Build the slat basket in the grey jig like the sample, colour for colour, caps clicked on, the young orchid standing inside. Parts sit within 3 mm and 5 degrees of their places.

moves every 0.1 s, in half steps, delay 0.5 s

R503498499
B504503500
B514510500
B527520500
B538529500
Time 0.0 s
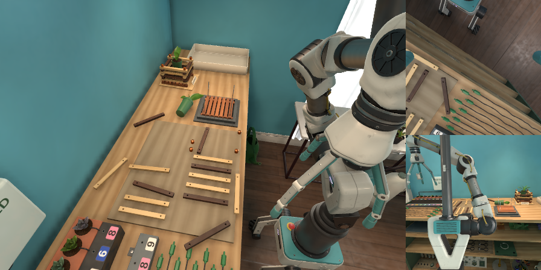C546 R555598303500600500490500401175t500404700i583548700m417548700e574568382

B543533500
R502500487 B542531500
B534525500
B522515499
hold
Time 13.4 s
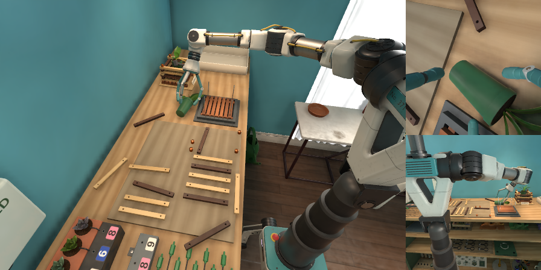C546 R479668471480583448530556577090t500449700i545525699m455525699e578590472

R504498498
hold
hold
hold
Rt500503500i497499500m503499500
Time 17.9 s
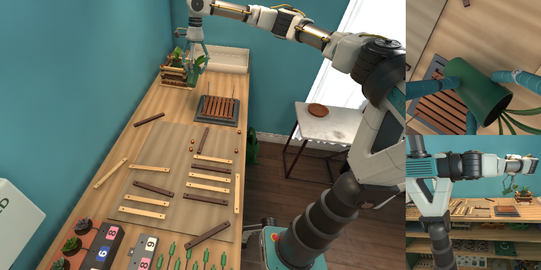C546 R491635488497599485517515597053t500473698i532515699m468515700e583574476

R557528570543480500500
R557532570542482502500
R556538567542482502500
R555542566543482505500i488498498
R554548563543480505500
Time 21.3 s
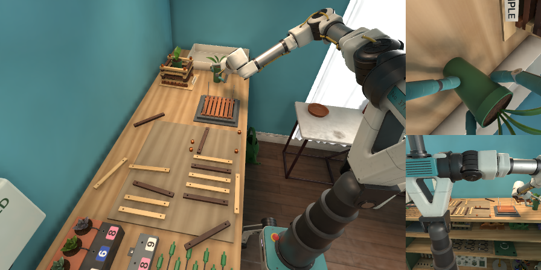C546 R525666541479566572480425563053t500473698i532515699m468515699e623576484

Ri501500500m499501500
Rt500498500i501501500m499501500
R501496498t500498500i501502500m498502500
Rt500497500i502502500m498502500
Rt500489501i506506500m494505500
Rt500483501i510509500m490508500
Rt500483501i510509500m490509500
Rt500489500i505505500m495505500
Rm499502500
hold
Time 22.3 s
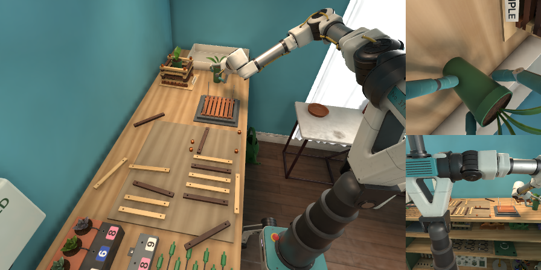C546 R525666541479566572480425563059t500470698i535516700m465516700e623577484

hold
hold
hold
hold
R503494495
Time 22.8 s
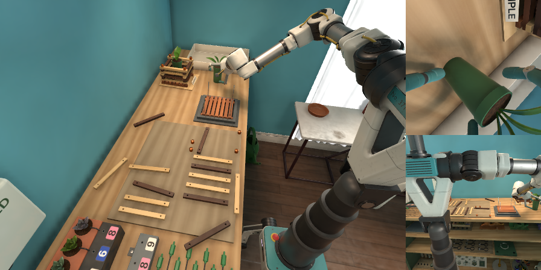C546 R525666541479566572480425563090t500449699i545526700m455525700e623577484

R504490491
R507482483
R509472472
R513458458
R517444446
R517434442
R518430445
R516434455
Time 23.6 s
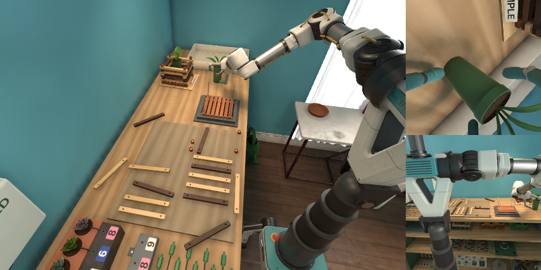C546 R526665540479566572480425563090t500449699i545526700m455525700e623576484

R512446467
R507462478
R503478488
hold
hold
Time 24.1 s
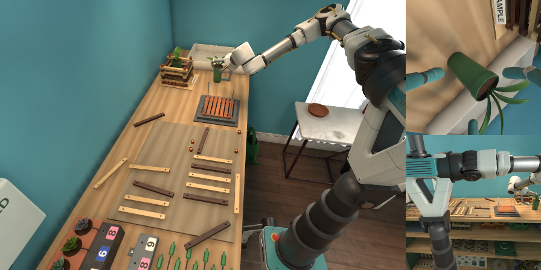C546 R529653529479566572480425563090t500449699i545526700m455525700e629572484

hold
R501484498t500503500i498499500m503499500
R499468494t500509500i493496500m507496500
R490454476498502499500t500512500i490494500m510494500
R477450451494502498500t500512500i490494500m510494500
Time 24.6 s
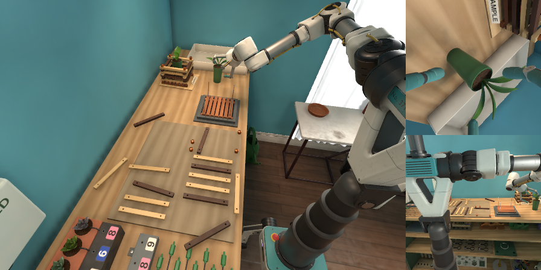C546 R530647526479566572480425563090t500449699i545526700m455525700e631570484

R458456419489506495500t500512500i490494500m511494500
R444462397484508494500t500512500i489494500m511494500
R435474382482508495500t500505500i495497500m505497500
R433480378482510495500t500504499i493496498m506496498e397526496
R434488376482510495500t500501501i498499500m502499500e390522489
R432492375482510495500t500501500i498499500m503499500e384516482
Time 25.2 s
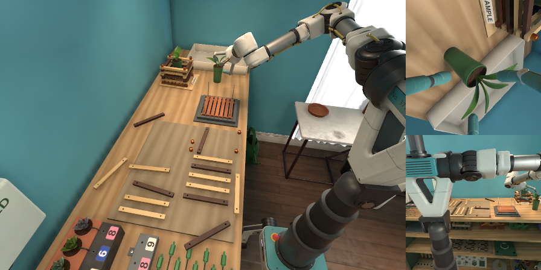C546 R528641523480567571480426564067t500461699i535520700m465520700e630570484

R432498375482510495500t500505499i494496499m507496499
R432500375481510497500t500501500i499499500m501500500
R434502376481510497500t500505499i495497499m504497499
R434504376479510498500t500499501i502501501m497501501
R433508378479510498500m498501501e398510455
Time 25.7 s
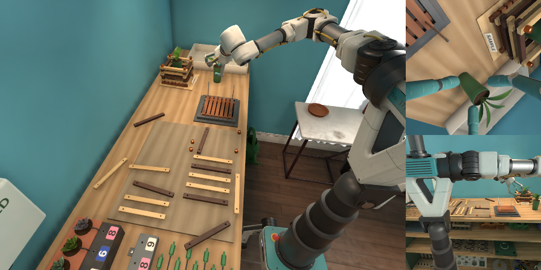C546 R515637499486576563482435574043t500472699i524514699m476513699e611576484

R433510378479510498500
R434510379479510498500
R435512377479508498500e410498444
R435514377479508498500e414490442
R435514377481510499500
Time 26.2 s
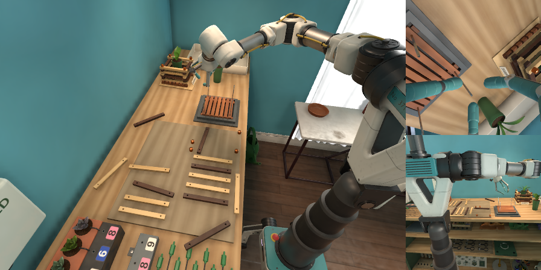C546 R502638476492584554486445582034t500476699i520512699m480511699e587580478

R435518377481510499500
R434520379481510499500
R436522380480508501500
R436522380480508501500e434518422
R436526380480510501500e440514421
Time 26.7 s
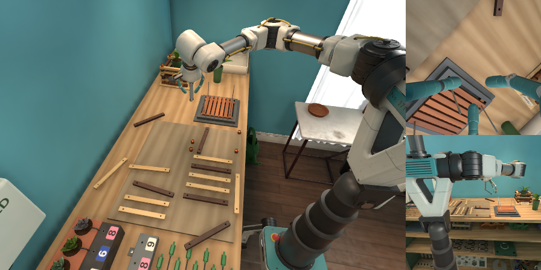C546 R486642447497591540491460591039t500474700i522513699m478513700e566581466

R436526380480510501500e443516416
R436530380479510503500e448514417
R437532383479508503500
R438538384479510503500
R440544388481510504500
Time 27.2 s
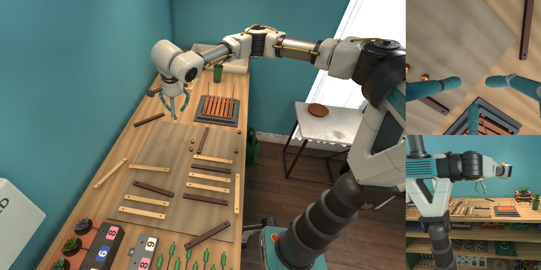C546 R472647421501596527498473596039t500474700i522513699m478513700e549584451

R447546399483508503500
R458546416485506504500
R467542437488506504500
R480540455491504503500
R489532473493502503500
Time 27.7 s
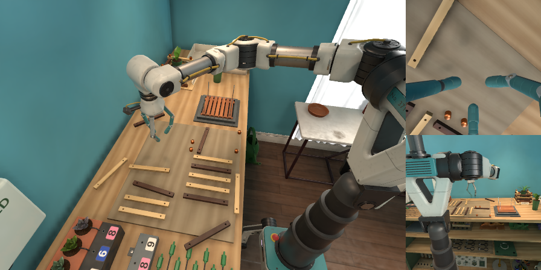C546 R458654396502599512505488599039t500474700i522513699m478513700e537586432

R496522485
hold
hold
R504500498500502500500
hold
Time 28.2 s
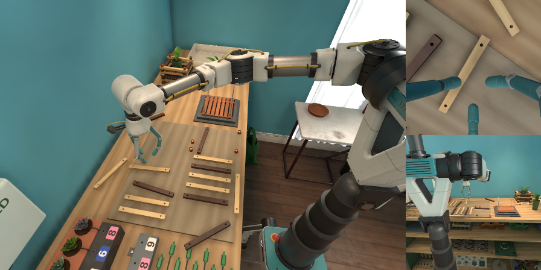C546 R448664378501600502511498599039t500474700i522513699m478513700e532591416

R503498499
hold
R507504497
R516518494500498500500
R519532493
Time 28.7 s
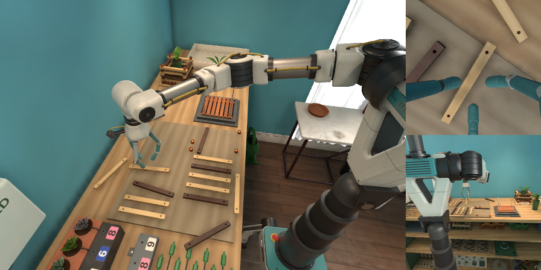C546 R447667376500600500511500599039t500474700i522513699m478513700e532593415

R518540495
R509536497
R508530496
R504518498
hold
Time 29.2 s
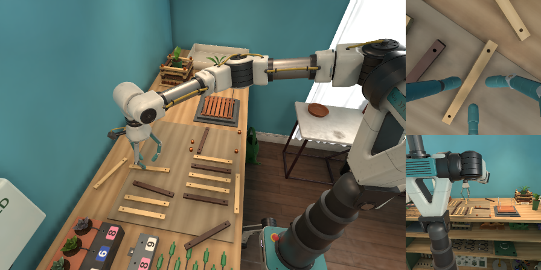C546 R448669376500600500511500599039t500474700i522513699m478513700e532594415

R501500498
hold
hold
hold
R502498497t500503500i498499500m503498500
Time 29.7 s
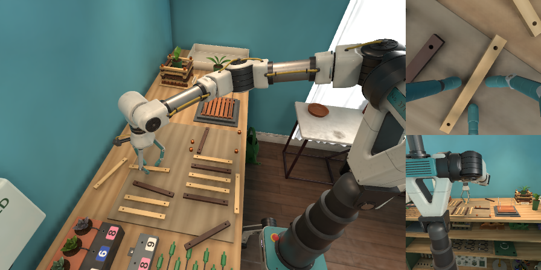C546 R450676376500600500511500599039t500474700i522513699m478513700e533598416

R502500497t500509500i493496500m508496500
Rt500512500i490494500m511494500
Rt500501500i498499500m502499500
R503488499t500504498i494497498m506496497
R504476501t500505497
R507454507t500507498i493496498m507495498
R515436517i496496499
R528420541i498496499m504496499
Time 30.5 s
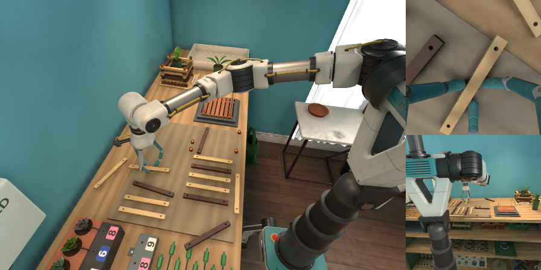C546 R450676376500600500511500599024t500482700i516509700m485509700e533598415

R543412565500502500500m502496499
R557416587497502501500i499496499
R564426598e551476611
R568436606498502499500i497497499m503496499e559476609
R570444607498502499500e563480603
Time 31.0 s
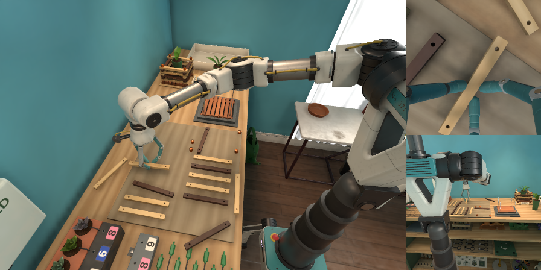C546 R451671377500600500511500599017t500483699i511508698m489508698e534597418

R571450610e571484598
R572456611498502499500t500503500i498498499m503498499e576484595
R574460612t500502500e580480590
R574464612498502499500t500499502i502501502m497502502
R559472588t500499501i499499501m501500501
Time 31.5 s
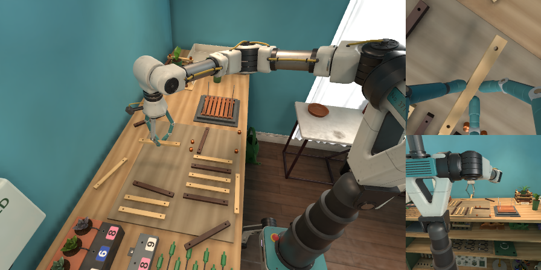C546 R461655394499600499512501599017t500483699i512508698m489508698e543592440

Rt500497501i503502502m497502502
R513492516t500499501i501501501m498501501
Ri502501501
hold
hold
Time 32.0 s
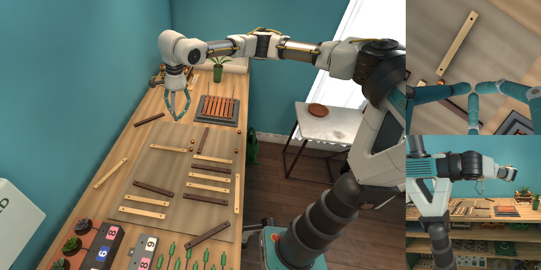C546 R477646418499600498513503599007t500489698i509505697m493504698e559588460

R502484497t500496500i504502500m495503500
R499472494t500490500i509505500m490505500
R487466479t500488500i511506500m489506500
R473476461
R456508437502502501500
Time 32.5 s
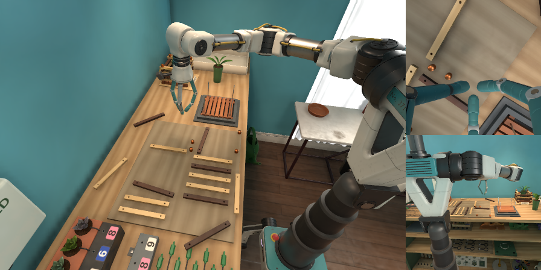C546 R481644425499600497513503599012t500487700i511506699m490506700e564587464

R443544423503504499500i501501500m499501500
R441578419
R443592423503504499500
R454592436
R466584451503504502500e470534451
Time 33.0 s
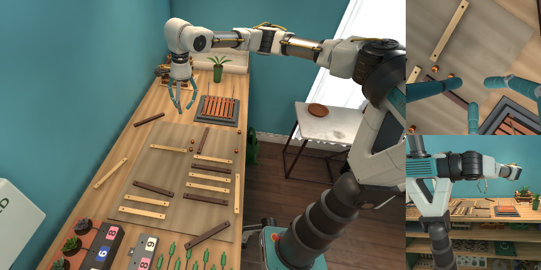C546 R479640422499600497513503599037t500475700i521512699m479512700e561585462

R479570467e482528466
R487556479502502501500e490522476
R493540488e494514487
R498528492e498510492
R501512496
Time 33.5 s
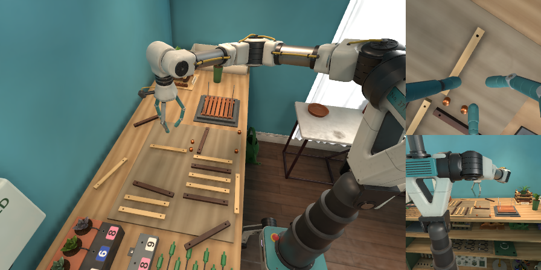C546 R467654407500600499516501599039t500474700i522513700m478513700e549592448

hold
hold
hold
hold
hold
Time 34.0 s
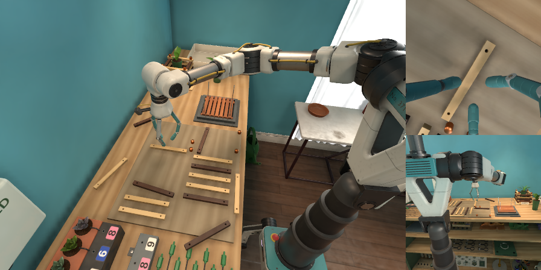C546 R463667403500600500517500599039t500474700i522513700m478513700e546596443

hold
R503498499
hold
hold
R502498497
R502498497
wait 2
R511512495
R517526492
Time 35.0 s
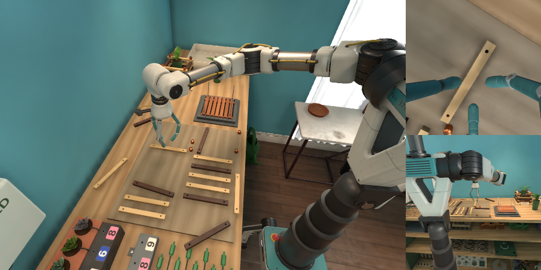C546 R463667403500600500517500599039t500474700i522513700m478513700e547597443

R518538491
R513538492
R506532494
R504524498
hold
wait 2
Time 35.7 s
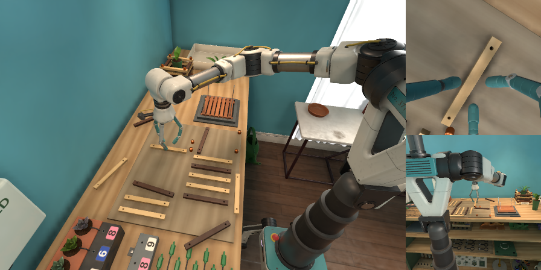C546 R465671402500600500517500599039t500474700i522513700m478513700e548599444

hold
R502498497t500507500i495497500m505497500
R502500497t500512500i490494500m510494500
Rt500512500i490494500m510494500
Rt500505498i495497498m506497498
R501490498t500506497i495496497m505496497
R503478499
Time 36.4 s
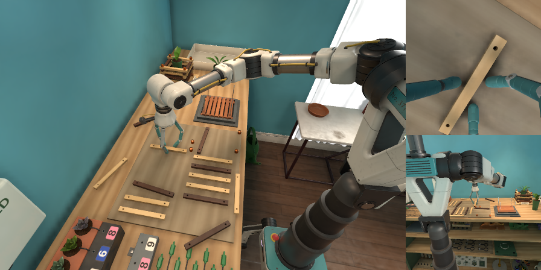C546 R466676402500600500517500599039t500474700i522513700m478513700e549601443

R505454503t500509498i495495499m505494499
R511434512i494495499m506495499
R524418533
R538410554e533460558
R551410575499502502500e549458574
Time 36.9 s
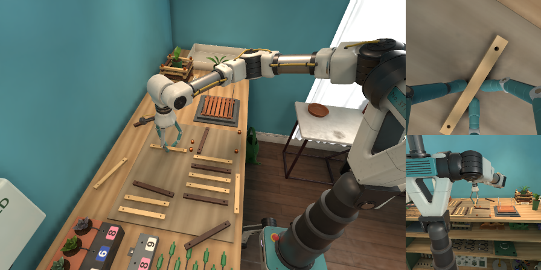C546 R466677402500600500517500599020t500483700i514509699m487509699e549601443

R559418588e560458579
R564430596497500501500t500507498i497494498m503494498
R567438601
R569446602
R570450604498500499500
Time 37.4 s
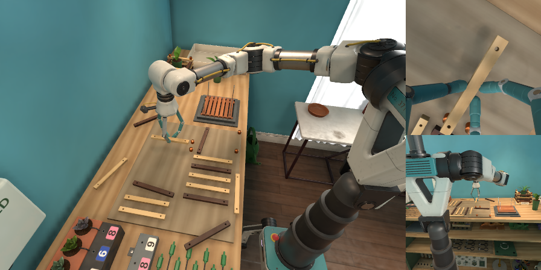C546 R469664407500600500517500599016t500484700i511509699m490509699e551596449

R570456604
R570460607
R572464608497500501500i498494499m502493498
R573468607
R573472609t500508498i496496498m504495498
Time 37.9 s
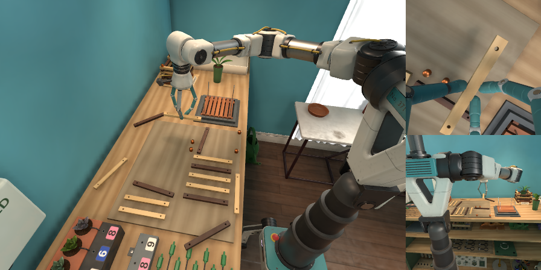C546 R482649427498600498517502598016t500484700i510508699m490509699e566589465

R573474607
R572478608
R573482609498500499500
R572486611i498495499
R573492609497500501500
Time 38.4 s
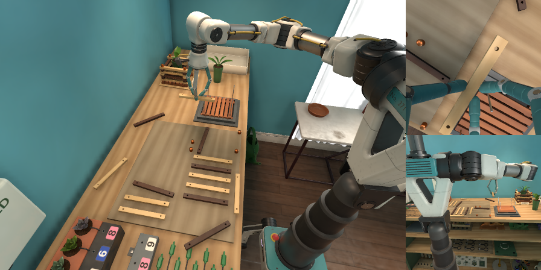C546 R496641450498600497517504598016t500484700i511508699m490508699e586583477

R566498599
R559504585
R543510565
R532516546
R520516528
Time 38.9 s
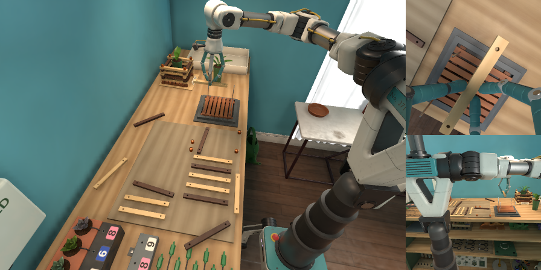C546 R510638471498600496517504598015t500484700i509509698m490508699e604577483

R513514513
R507508504
hold
R502498497501502503500
hold
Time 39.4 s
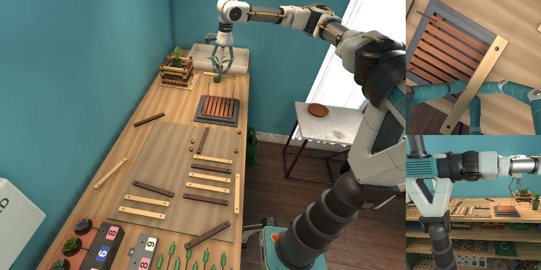C546 R523639491498600495517506598015t500484700i510509698m490509699e616573484

hold
hold
R505508482498498499500
R508516470498498496500
R508522470
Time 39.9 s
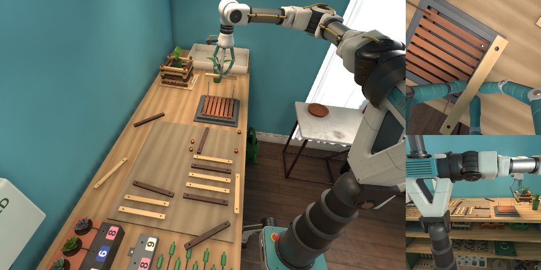C546 R524642493498600495517505598015t500484700i510509698m490509699e618573485

R505518482
R503514492
R502512497
R502508497
R502508497
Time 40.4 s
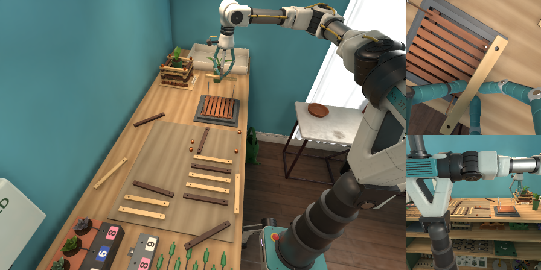C546 R525643491497600494517506598015t500484700i510509698m490509699e619573485

R501506498
R501506498
R501504498
hold
R502498497
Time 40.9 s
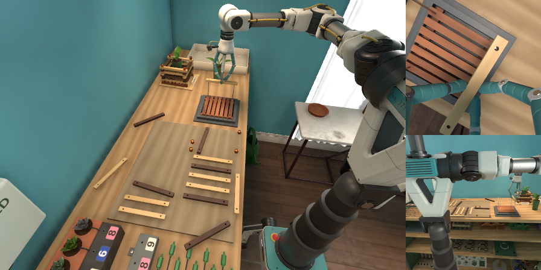C546 R525647489499600494517506598015t500484700i510509698m490509699e619573485

hold
hold
hold
R502508497
R502522497
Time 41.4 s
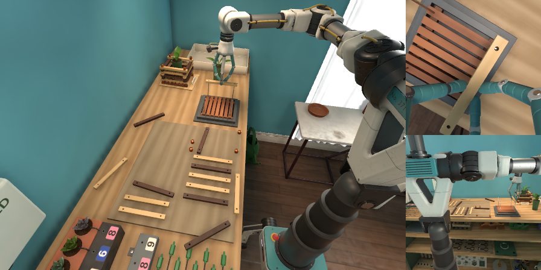C546 R525648489499600494517506598015t500484700i510509698m490509699e619574485

R502540497
R501554498
R501566498
R501574498
R501570498
R501558498
R502540497
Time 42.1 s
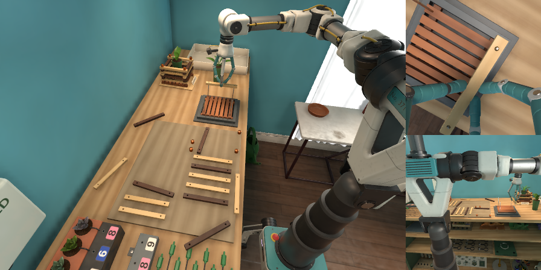C546 R525652489499600494517506598015t500484700i510509698m490509699e619574485

R502528497
R502514497
hold
hold
hold
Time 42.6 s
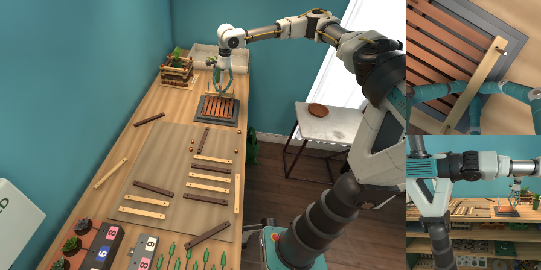C546 R525666489499600494517506598015t500484700i510509698m490509699e617577484

R501498498i497495499
R501500498t500503498i501497499m500497499
Rt500496499i508501500m493501500
R502496497t500491500i512504501m488504501
R502482497t500491500i512505501m488505501
R502466497
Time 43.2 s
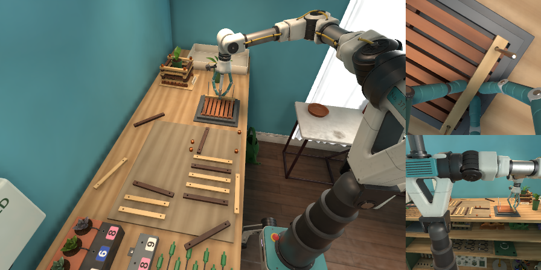C546 R525671489498600494517506598015t500484700i510509698m490509699e616578484

R503442492500494500500t500498500i502501500m498501500
R503424485500488500500
R505402465500478500500t500501500
R505390443500468500500
R506394415503462499500
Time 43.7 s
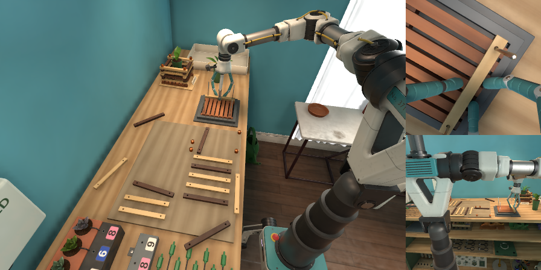C546 R525671489499600494517506598031t500477699i519511699m482511699e616578484

R507408396503460499500
R506428379501460498500e486494500
R508446370501460498500e478498500
R508460363500460500500e474502499
R510472360500460500500e463506497
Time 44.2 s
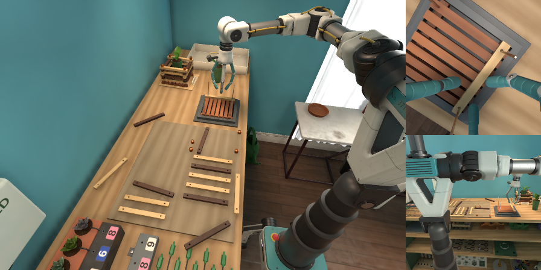C546 R525657486499600494509506599040t500474699i523513699m477513699e618575485

R511482358500460500500e456514494
R511490358501458498500e447520493
R510498355500458500500e436520488
R509502357500460500500e431522485
R509508357500460500500
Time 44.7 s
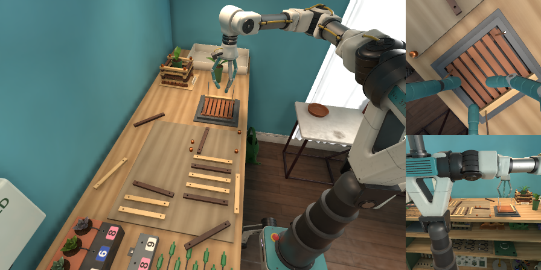C546 R526640460500600496478504597039t500474699i523513699m477513699e615574484

R509514357500460500500
R511520358500460500500
R511522358502460501500
R510524360502460501500
R510528360502460501500
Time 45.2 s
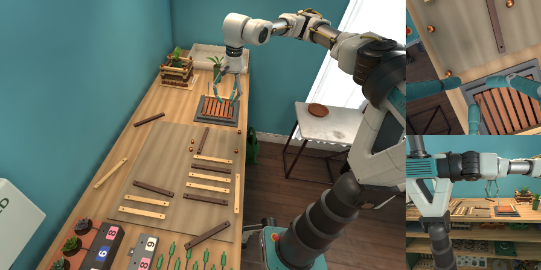C546 R528638431501600497450503586039t500474699i523513699m477513699e602577483

R509534361499460502500
R510538362499460502500e408544429
R511542365499460502500
R511546365499460502500e413528415
R510550367501460503500e417518415
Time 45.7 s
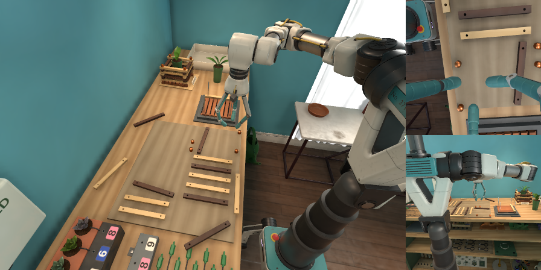C546 R529643401502600499427502568039t500474699i523513699m477513699e581586474

R510556374501460503500e426520412
R510558389501464503500
R508558409499468502500
R507552432499474502500
R505546453499480502500
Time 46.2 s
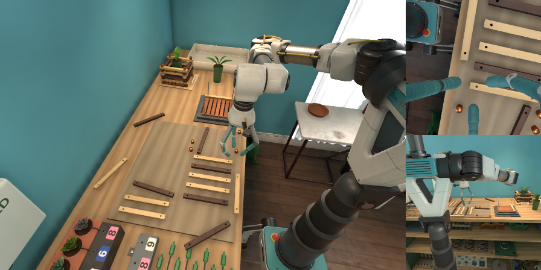C546 R530651373501600500410501544039t500474699i523513699m477513699e559595457

R503534473499488502500
R502524487
R503514495500498500500
R502506497500498500500
hold
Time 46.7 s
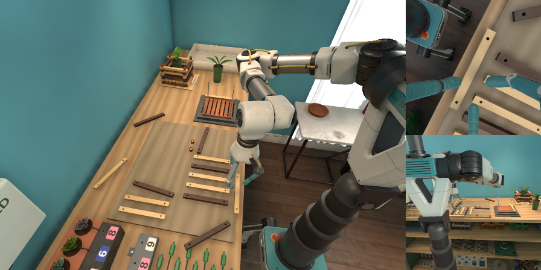C546 R532663351500600501402500520039t500474699i523513699m477513699e546601440

hold
hold
R503508507
R503520514
R503532514
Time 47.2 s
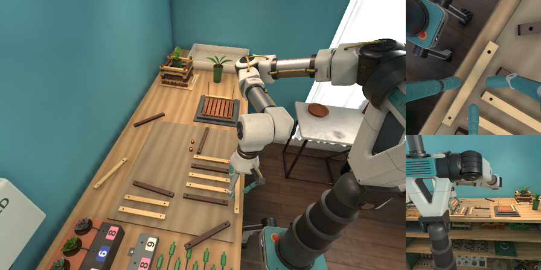C546 R532669347500600500401500514039t500474699i523513699m477513699e546605437

R503534509
R502528501
R503520499
hold
hold
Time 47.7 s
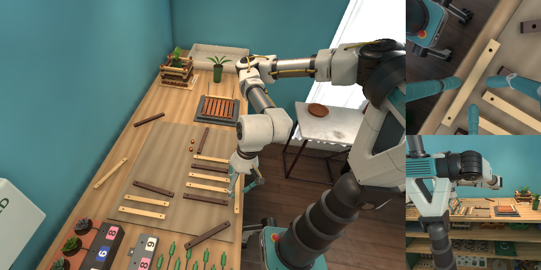C546 R532670348500600500401500513039t500474699i523513699m477513699e546605438

hold
hold
R501500498t500505500i496498500m504497500
R501502498t500511500i491495500m509495500
Rt500511500i490494500m510494500
